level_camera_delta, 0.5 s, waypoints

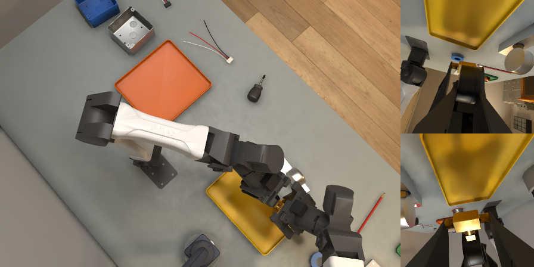R 204 1068 41, -61 68 40, -59 -6 -80, 59. L 163 1025 77, 58 66 -49, 62 4 79, 26. Camera 1970, 0 98 22, 100 0 0

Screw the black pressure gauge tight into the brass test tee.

R499500500501499500490 L500499498572579441490
